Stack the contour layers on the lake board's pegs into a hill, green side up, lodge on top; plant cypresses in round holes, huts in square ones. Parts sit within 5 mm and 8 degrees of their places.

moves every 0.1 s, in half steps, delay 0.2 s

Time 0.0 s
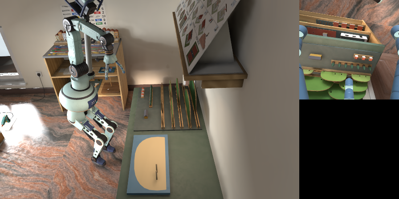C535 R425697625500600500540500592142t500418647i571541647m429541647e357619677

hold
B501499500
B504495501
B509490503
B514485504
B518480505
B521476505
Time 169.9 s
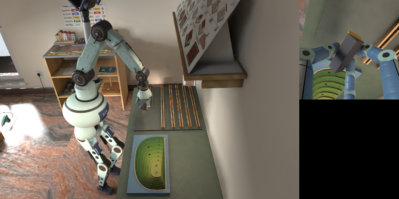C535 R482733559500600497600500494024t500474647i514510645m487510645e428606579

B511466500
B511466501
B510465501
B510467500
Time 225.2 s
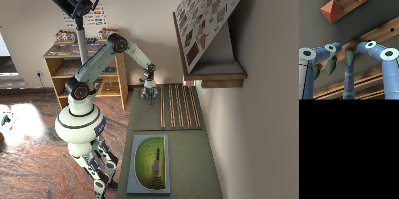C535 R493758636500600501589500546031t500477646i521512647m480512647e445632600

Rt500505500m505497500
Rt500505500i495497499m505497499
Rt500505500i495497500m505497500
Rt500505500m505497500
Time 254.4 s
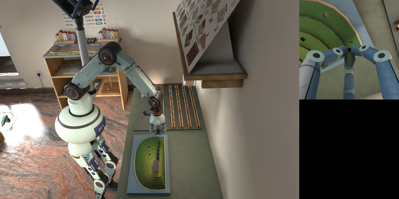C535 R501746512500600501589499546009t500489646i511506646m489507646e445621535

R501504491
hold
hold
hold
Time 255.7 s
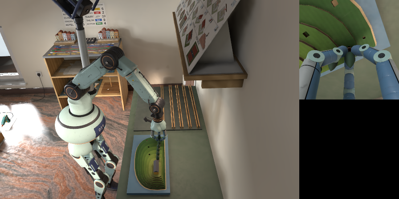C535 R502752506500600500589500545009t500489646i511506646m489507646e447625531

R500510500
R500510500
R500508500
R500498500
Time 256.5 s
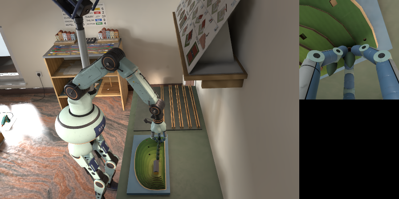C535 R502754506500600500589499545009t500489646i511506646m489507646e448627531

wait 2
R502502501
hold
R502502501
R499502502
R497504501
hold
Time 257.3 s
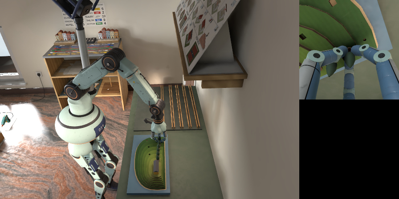C535 R502755506500600500589499545009t500489646i511506646m488507646e449627531

R498502499
R499502497
hold
R503502499
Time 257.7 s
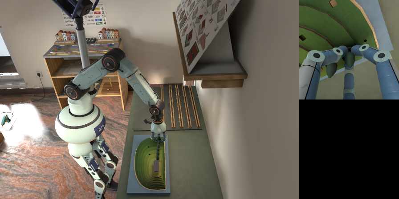C535 R502755506500600500589500545009t500489646i511506646m489507646e449627530

R504502500
R503504502
R501502503i489495494m511496494
R499502502
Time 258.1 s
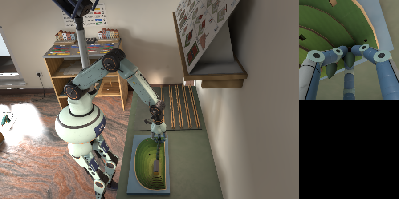C535 R502755506500600500589500545009t500489646i511506646m489507646e449628530

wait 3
R500500500t500504498i493496496m507497497
Rt500501499i498499499m502499499
Rt500498500i501501500m499501500
Rt500496500i503502500m497502500
Ri503502500m497502500
hold
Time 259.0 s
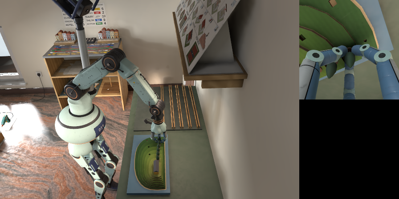C535 R502755506500600500589500545011t500488646i512507646m487508646e449628530

Rm499500500
Rt500499500m501500500
Rt500490500i507504500m494503500
R500498500t500488500i509505500m492504500
R500492500
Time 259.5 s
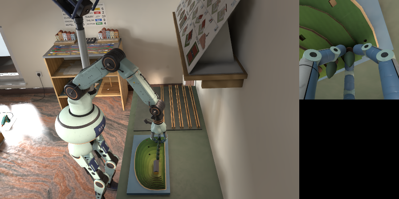C535 R502755506500600500589499545017t500485646i515509646m485509646e449628530

R498480499t500495501
R497468501t500497501
R499456506t500499500m499501500
R500450516
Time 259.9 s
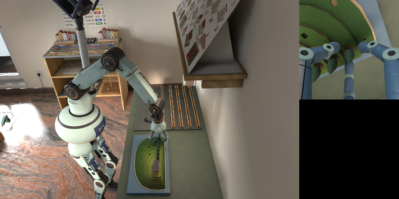C535 R502752506500600500589499545037t500473646i523513646m478513646e448626531

R496452535
R494458554
R492468577
R490476592
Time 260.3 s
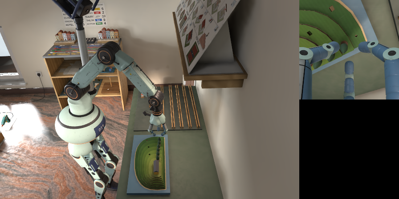C535 R501742512501600500589499545038t500473646i523514646m477514646e443620535

R489484598
R489488601
R489490601502498501500t500503500i496497499m504497499
R489492601t500501500i500500501m500500501
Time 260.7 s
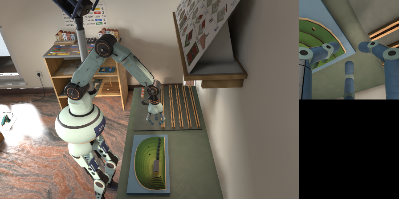C535 R499737532501600500589500545038t500473646i523514646m477514646e439613545

R489496601t500503499i496498499m504498499
R488500602t500499500i501500500m499500500
R488502602t500503499i496497498m504497498
R489504601t500498501i501500501m499500501
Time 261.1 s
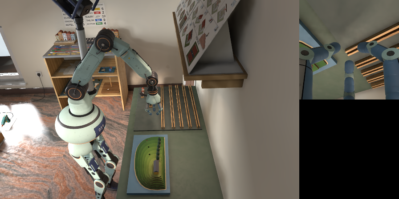C535 R497736555500600500589500546033t500475646i521512646m479512646e437610555

R489508601t500502500i496498499m503498499
R489512601t500505499i493496498m507496498
R489518601t500499500i500501500m499500500
R489524598t500499501m497502502
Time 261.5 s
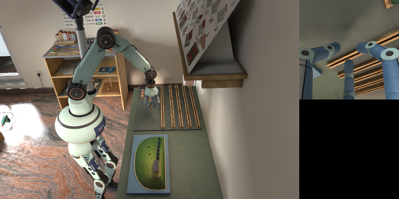C535 R494737577500600500589500546030t500475646i519511646m481511646e436610565

R488532591502498501500t500498501i505503502
R491538578
R495540560
R496538542
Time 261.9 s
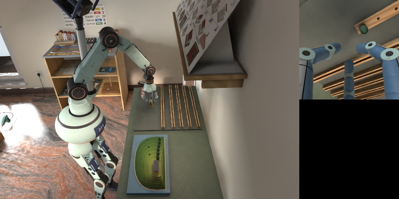C535 R492743598500600500588500547031t500476646i520512646m480512647e439613576

R497528524500500500500
R499516509
R499508502
hold
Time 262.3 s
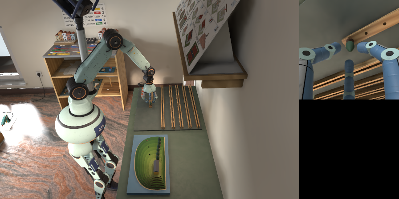C535 R491750606500600499588501547032t500476646i521512646m479512647e442619583

hold
R500508500
R499518502
R500526500
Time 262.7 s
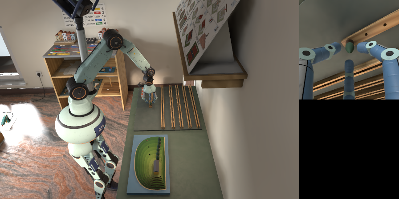C535 R491751606500600500588500547032t500476646i521512646m479512647e443619583

R500528500503500499500
R500526500
R500518500
R500510500
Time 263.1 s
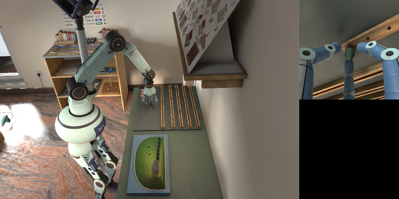C535 R491757606500600501588500547032t500476646i521512646m479512647e445622584

hold
hold
Rt500505500i496498500m505497500
hold
Ri496498500m505497499
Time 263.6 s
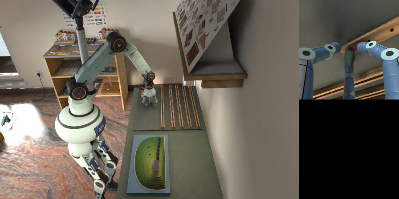C535 R491758606500600501588500547032t500476646i521512646m479512647e447624584

Rt500505500i496497500m505497499
Ri496498500m505497500
Rt500504500i496497500
Rt500505500i496498500m504498500
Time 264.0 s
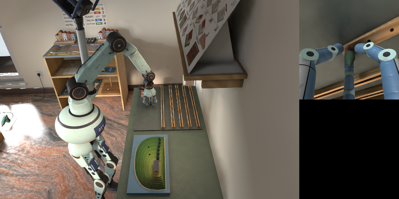C535 R491758606500600501588500547021t500481646i517510647m485509646e447624584

Ri496497500m505497500
Rt500505500i495497500m501499500
Rt500502499i496498498m504497498
Rt500504497i492496495m509495494
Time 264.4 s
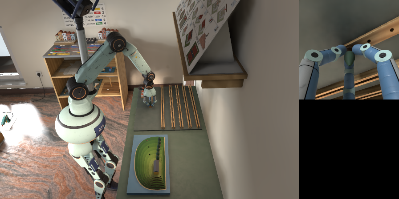C535 R491758606500600501588500547012t500486647i513507647m488507647e447624584

Rt500505497m510495494
hold
Rt500504498
hold
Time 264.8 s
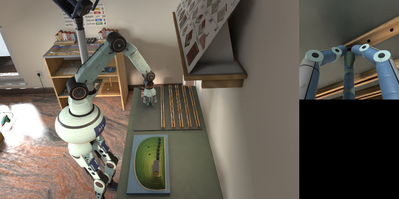C535 R491758606500600501588500547009t500487646i512507646m489506647e447624584

hold
R500494500
R499486497
R499474490
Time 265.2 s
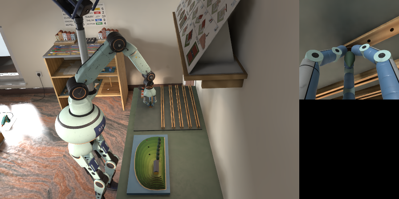C535 R491758606500600501588500547010t500487646i512507646m489506647e447624584

R504462477
R507456453
R509456429
R511464411
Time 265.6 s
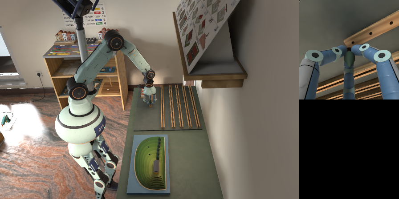C535 R492752602500600501588499547009t500487646i512506646m489506646e444620582

R512474400497500501500
R515482393
R513486392t500506497i491496495m510496495
R512492393i490496495m511495494
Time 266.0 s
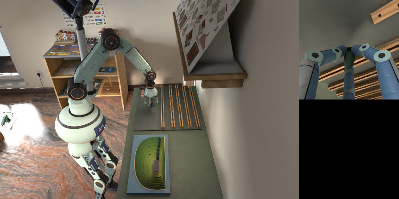C535 R494744582500600500588500547009t500487646i512506646m489506646e441614571

R515496393t500507497
R515498393498502499500
R514502390
R514508390i489495494
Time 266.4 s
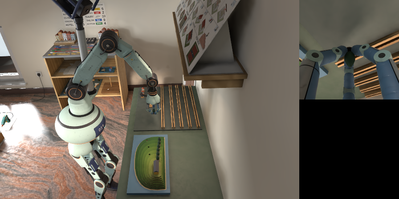C535 R497743558500600501588500547009t500488646i512506646m489506646e441613559

R514512394t500505497i490496495
R513516399t500506497i489495494
R513520403
R509524417
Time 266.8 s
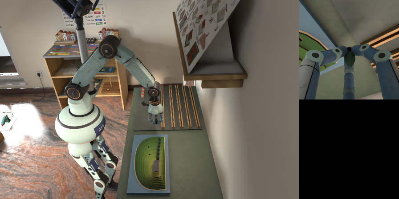C535 R500745534500600501589500546009t500488646i511507646m489506646e443616547

R508524435t500505498i491496496m510496495
R506520459t500504498i492497496m509497496
R503512479i493497496m508497496
R501506491
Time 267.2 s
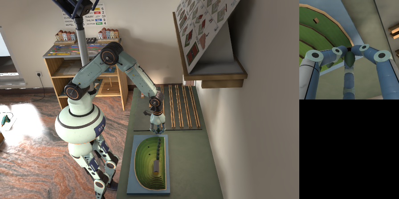C535 R502750517500600500589500546009t500488646i512507646m489506646e447623537

hold
R500500500
hold
hold
R500504500
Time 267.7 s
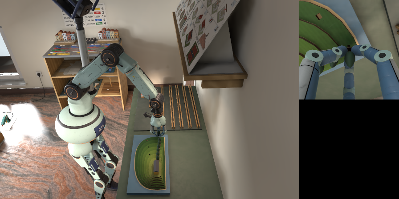C535 R502751515500600500589500546009t500488646i512507646m489506646e447623536

R501506498
R504508498
R504510498
R501512498
R501510498
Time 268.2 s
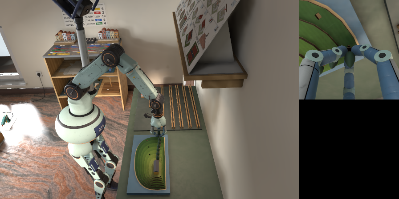C535 R502752515500600500589500546009t500488646i512507646m489506646e448624536

R501510498
R501510498
R501510498
R500510500
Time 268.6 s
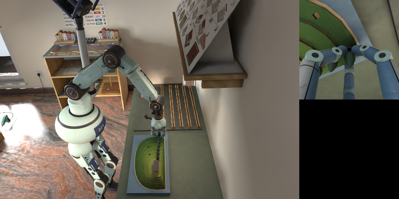C535 R502754515500600500589500546009t500488646i512507646m489506646e449626535

R500510500
R500508500
hold
R500502500t500503499i492498497m509497496
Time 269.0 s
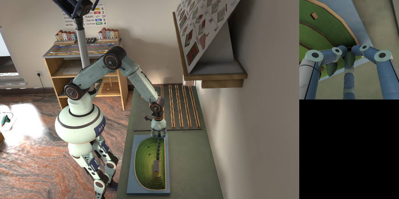C535 R502756515500600500589500546009t500488646i512507646m489506646e450627535

hold
hold
Rt500503499i494498498m507498497
Rt500501499i498499499m502499499
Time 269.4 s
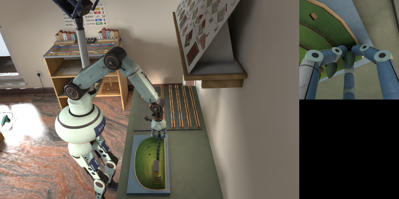C535 R502757515500600500589500546009t500488646i512507646m490506646e450627535

Rt500499500i501501500m499501500
Rt500497500i503502500m497502500
Rt500497500m497502500
hold
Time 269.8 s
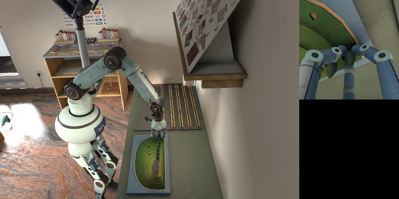C535 R502757515500600500589500546011t500487646i513507646m489507647e450627535

hold
hold
Rt500494500i505503500m493504500
R500498500t500490500i509505500m487507500
R500492500t500490500i509505500m489506500
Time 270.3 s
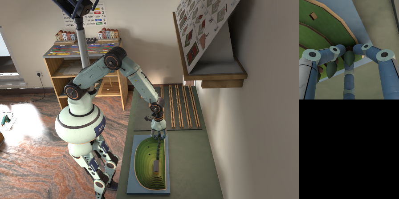C535 R502757515500600500589500546016t500484646i515508646m487508646e450627535

R500480500i505503500m494503500
R500470500t500495501m499501500
R500456504t500498500m501500500
R497448512t500500501
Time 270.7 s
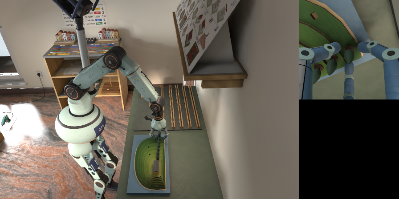C535 R503755515500600500589500546037t500474646i523513646m476514646e449626535

R493448531499498502500t500501500
R488454551499496502500
R483466576500494500500
R480478593500490500500
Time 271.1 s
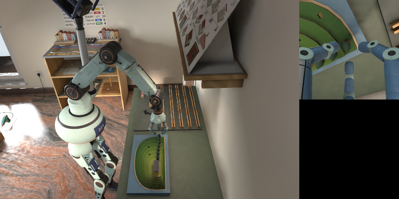C535 R502745518500600499589500546038t500473647i523513646m477514646e444620538

R480488597502488501500
R479492599502488501500
R477496602502486501500t500503499i496498499m504497499
R476500604502486501500t500502500i498499500m502498500
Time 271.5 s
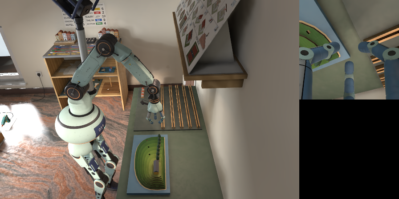C535 R498739537500600499585500552038t500473646i523513646m477514646e439613548

R478502601502486501500t500503499i497498499m503498499
R479504599500484500500t500499501i501501501m499501501
R479504599500484500500t500502499i497498499m503498499
R479506599502484501500t500499501i501501501m499501501
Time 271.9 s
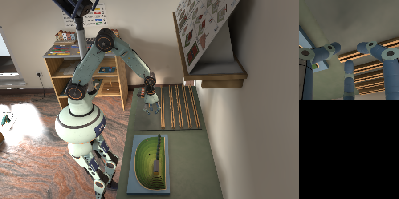C535 R493739560500600499579501561032t500475646i521512646m479512646e436610559

R479508602502484501500t500503499i497498499m504498499
R478510603502484501500t500499501i501501501m499501501
R478512601503484499500
R478514601503484499500t500499501i502501501
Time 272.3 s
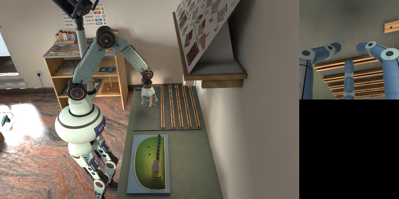C535 R488740582500600498571501571031t500476646i520512646m480512646e435610569

R479514599502486501500
R479516599502486501500
R479518599502488501500
R479520599502488501500
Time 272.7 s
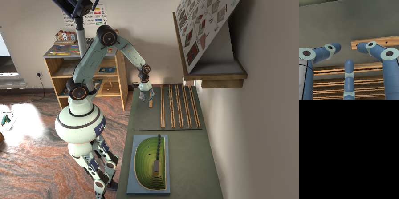C535 R484743604500600499562501578032t500475647i521512647m479512647e435612581

R481524595503490499500
R482526589503494499500
R484524574502496501500
R487522557
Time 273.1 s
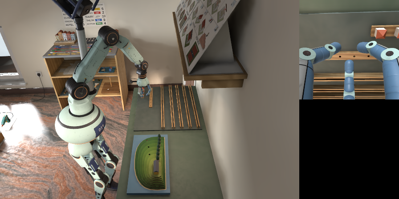C535 R479747626500600499555501584033t500476647i521512647m479512647e435617593

R493516535
R495510520
R498504508
hold
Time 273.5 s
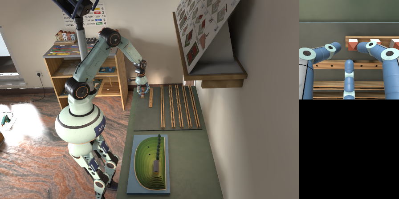C535 R476752639500600499553501585033t500476647i521512647m479512647e436622602

hold
hold
R503506499
R503512499
R503518499501500498500
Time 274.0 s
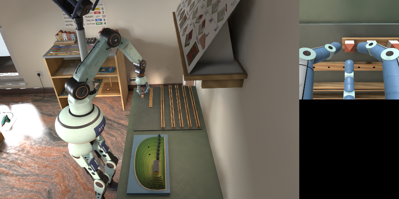C535 R476753640500600500553500585033t500476647i521512647m479512647e436623602

R503522499
R502520501
R502514501
R500506500
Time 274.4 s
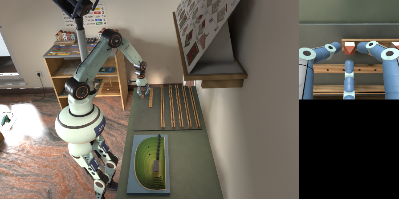C535 R477756640500600500553500585033t500476647i521512647m479512647e437625603

hold
R500500500
Rt500506500i495497500m504497500
hold
Rt500506500m505497500
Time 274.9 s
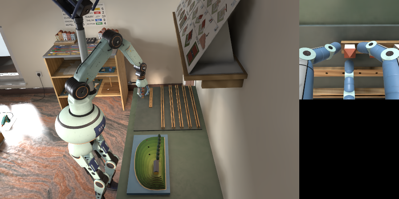C535 R477758640500600500553500585033t500476647i521512647m479512647e438626604

Rt500506500i495497500m505497500
Rt500506500i495497500m505497500
Rt500501500i499500500m505497500
Rm505497500
